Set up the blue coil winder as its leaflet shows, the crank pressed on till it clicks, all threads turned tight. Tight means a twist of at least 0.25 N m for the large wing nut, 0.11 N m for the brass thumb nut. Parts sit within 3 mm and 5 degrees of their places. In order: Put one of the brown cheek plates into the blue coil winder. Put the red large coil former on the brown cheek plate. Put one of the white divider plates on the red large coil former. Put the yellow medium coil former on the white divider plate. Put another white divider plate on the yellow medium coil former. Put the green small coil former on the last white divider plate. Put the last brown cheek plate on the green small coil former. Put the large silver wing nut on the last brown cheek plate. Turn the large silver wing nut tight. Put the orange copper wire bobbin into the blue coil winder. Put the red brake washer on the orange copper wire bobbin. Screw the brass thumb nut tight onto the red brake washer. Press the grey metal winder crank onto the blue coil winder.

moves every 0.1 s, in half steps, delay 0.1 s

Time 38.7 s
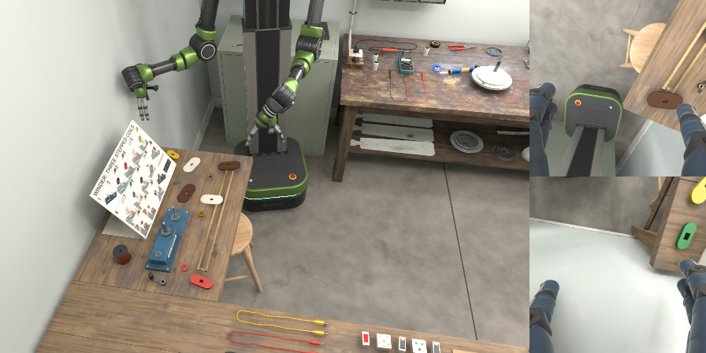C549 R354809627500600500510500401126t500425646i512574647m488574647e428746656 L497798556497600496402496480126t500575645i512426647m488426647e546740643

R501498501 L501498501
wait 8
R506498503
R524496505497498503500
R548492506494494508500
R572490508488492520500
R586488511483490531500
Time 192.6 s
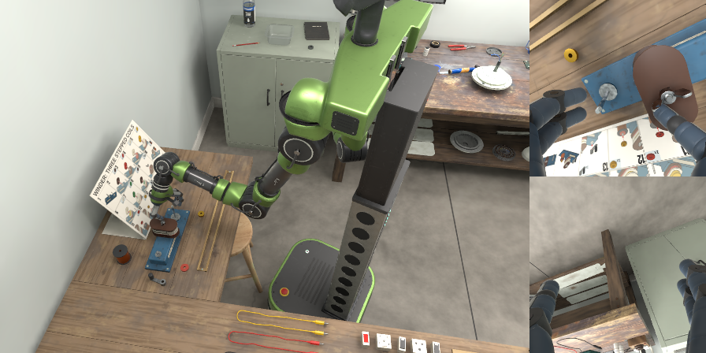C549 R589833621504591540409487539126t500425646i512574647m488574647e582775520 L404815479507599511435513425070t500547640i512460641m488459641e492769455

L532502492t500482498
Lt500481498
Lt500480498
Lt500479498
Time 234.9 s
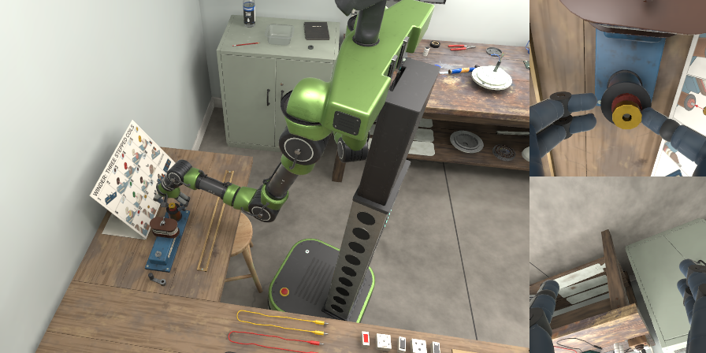C549 R589833621504592540409487539126t500425646i512574647m488574647e582775520 L404828491503600500401504516041t500530630i512472630m488472630e499772453

L514498503
L516498505t500497499
L516498507
L517500509t500494498
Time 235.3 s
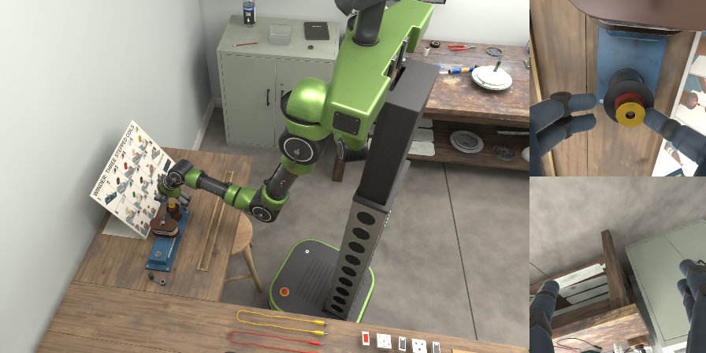C549 R589833621504591540409487539126t500425646i512574647m488574647e582775520 L405828492503600500401503516044t500533630i512472630m488472630e500772453

L519500509
L520500507t500492498
L522500505
L524500502t500491497
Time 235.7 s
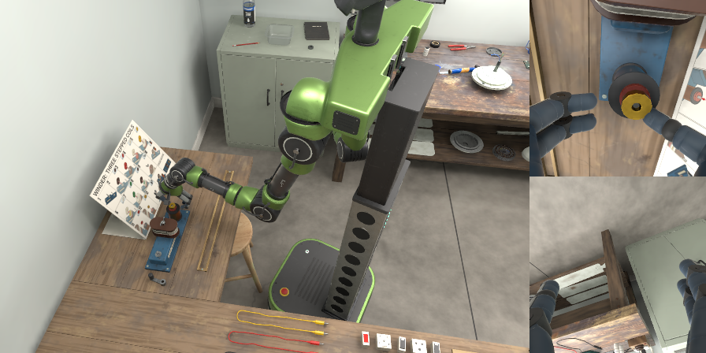C549 R589833621504592540409487539126t500425646i512574647m488574647e582775520 L407828494503600500401503516044t500533631i512472630m488472630e501773453

L524500498t500490497
L524500494
L521500491t500490497
L519500487
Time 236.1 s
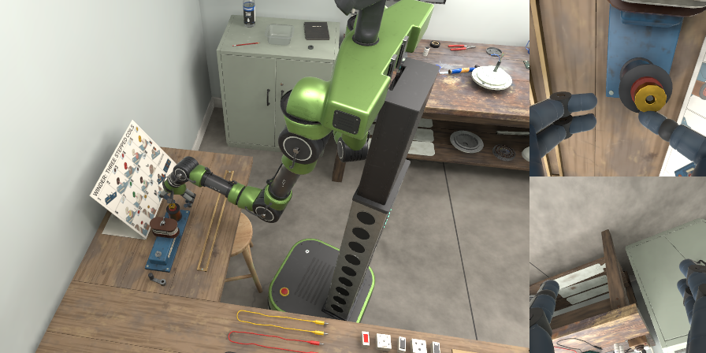C549 R589833621504592540409487539126t500425646i512574647m488574647e582775520 L411828495503600499401503517035t500524628i512472630m488472630e503773453

L515502487
L513502487t500500499
L513502487t500502500
L511500485t500504501
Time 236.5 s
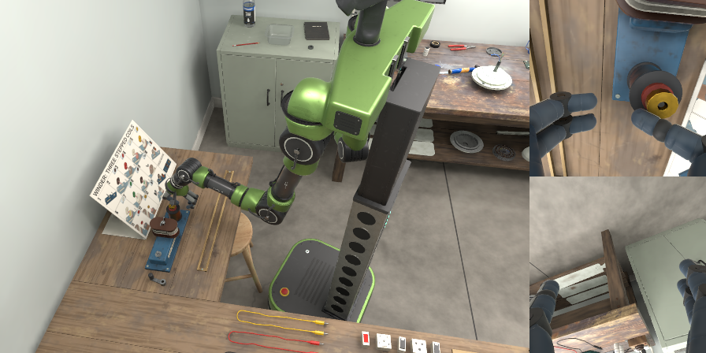C549 R589833621504591540409487539126t500425646i512574647m488574647e582775520 L413828493503600500401503516033t500522627i512472630m488472630e505774451

L511500485t500505502
L509500483t500505503
L507500482t500506503
L503502480
